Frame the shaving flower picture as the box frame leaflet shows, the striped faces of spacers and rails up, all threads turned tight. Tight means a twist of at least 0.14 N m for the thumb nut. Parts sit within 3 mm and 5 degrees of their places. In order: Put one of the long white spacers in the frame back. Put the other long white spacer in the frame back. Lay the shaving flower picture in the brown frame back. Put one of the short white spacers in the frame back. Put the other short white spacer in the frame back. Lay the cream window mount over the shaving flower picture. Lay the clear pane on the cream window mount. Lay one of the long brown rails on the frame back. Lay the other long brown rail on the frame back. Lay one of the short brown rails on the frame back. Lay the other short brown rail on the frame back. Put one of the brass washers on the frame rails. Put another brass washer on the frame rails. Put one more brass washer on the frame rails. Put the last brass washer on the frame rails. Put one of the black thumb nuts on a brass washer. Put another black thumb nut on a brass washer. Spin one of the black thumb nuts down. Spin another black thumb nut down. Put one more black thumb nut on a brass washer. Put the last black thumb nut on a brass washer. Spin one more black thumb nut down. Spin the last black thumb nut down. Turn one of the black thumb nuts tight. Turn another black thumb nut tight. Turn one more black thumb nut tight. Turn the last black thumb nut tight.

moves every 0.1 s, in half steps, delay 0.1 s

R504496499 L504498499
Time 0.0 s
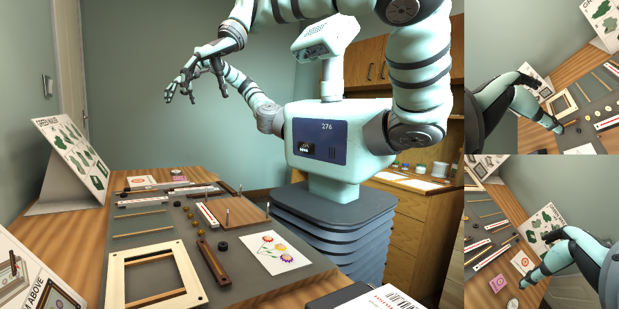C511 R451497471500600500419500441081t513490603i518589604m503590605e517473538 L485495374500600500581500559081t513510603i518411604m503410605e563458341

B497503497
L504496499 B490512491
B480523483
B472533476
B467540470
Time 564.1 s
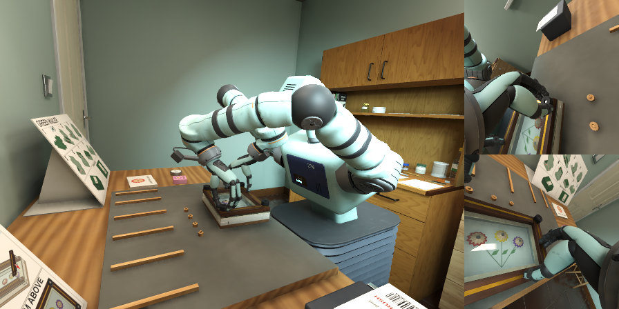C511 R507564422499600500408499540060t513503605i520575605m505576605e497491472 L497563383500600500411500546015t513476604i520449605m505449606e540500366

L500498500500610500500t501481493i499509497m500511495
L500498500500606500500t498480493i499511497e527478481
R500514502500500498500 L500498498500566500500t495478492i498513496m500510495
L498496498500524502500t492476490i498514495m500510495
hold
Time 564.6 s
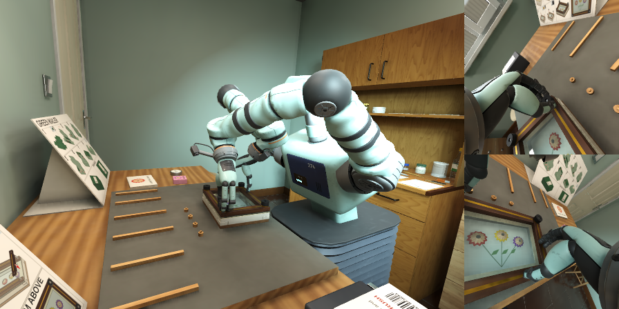C511 R507563423499600500408499540060t513503605i520575605m506576605e497490472 L498563383500600500471500596012t521475604i520448605m504452605e545493365

L498498500500500500500t490476490
Rt498500499 L500498500t489476490
hold
Rm499499502
Rt498500500 Lt487476489
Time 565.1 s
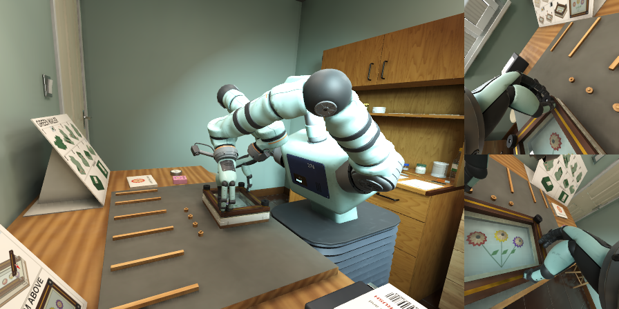C511 R507564423499600500408499540061t513503604i520575605m506576605e497490472 L498563383500600500472500596012t521474604i520448605m504452605e546493364

L500498500500500500500
hold
Rt498501500m499500502 Lt486476489
hold
Lt489476490i498512495m500509495
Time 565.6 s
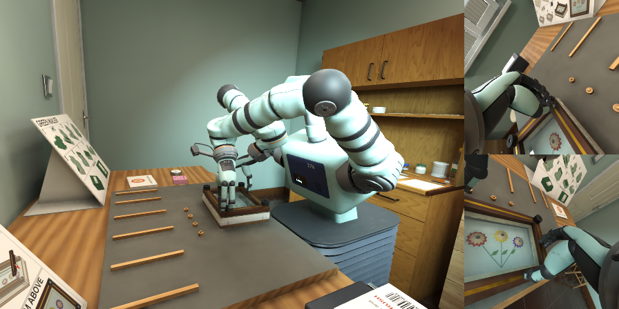C511 R507564423499600501408499540061t513502604i520575605m505575605e497490472 L497563383501600500471500596013t519475604i520448605m504451605e546493364

Rt498502501 Lt495489497i499506498m500505498
L498498500t501500500i500499500m500501500
L498498500500502502500t501501500m500499500
Lt500501500i500498500m500498500
Lt499502500i500498500m500497500
Lt499503500i500497500m500496500
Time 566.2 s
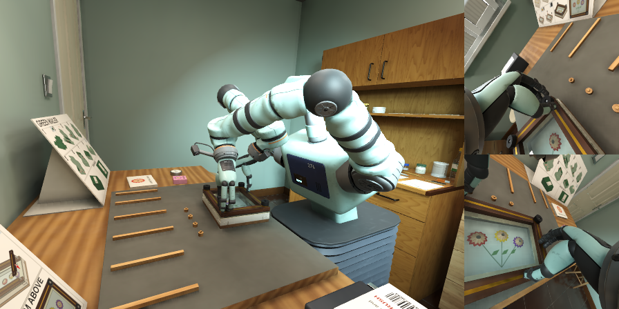C511 R507563422499600500408499540060t513503605i520575605m505576605e497490472 L497563383500600500472500596017t520477604i520446605m504450605e546493364

Lt496509500i500492500m501488500
Lt495507500m501488500
Rm500500501 Lt495504500m501492500
Lt496500500
Rt498501499
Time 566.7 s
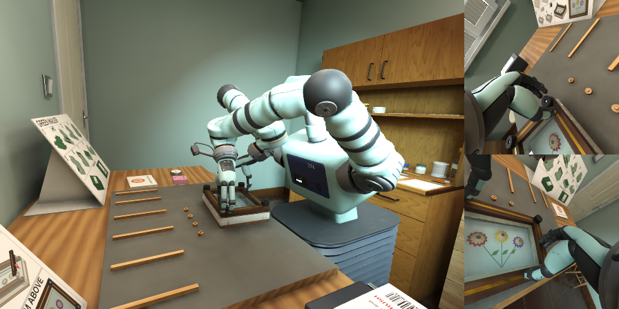C511 R507563422499600500408499540060t513503605i520575605m505576605e497490472 L497563383500600500472500596034t515484604i520438605m505437605e546493364

L500498500500470500500
L500498500500422500500t499500500
Rt498501500 L498498502500394500500
L498498502500388500500
L500500502500388498500
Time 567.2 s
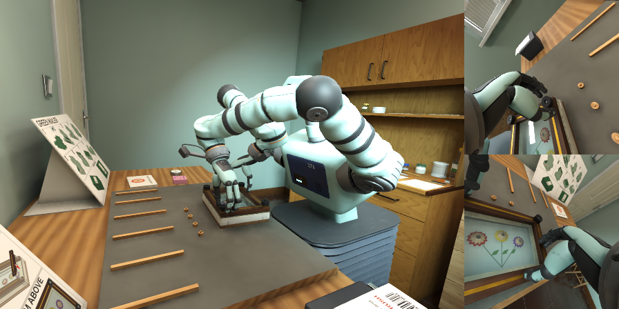C511 R507564423499600500408499540060t513503604i520575605m505576605e497490472 L497562383499600500429499571033t513483604i520438605m505437605e542497367

L500500502500388498500i500501500m500501500
L500498500500418500500t500496500i500505500m500505500
L502498500500466500500
Lt500496500i500505500m500505500
L500498502500500500500t500496500i500505500m500505500
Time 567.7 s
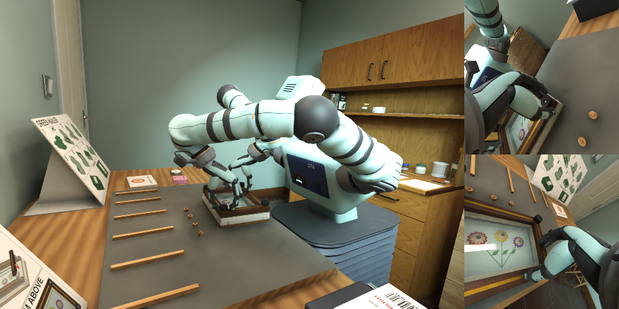C511 R507564422499600500408499540060t512503604i520575605m505576605e497490472 L497562383500600500400500497027t513481604i520441605m505441605e539505360

Rm500499502 Li500505500m500505500
Rt498502501 Lt500497500i500506500m500505500
Lt500496500i499506500m500505500
R500514502 Li499506500m501500500
Lt500496499i499503499m500503499
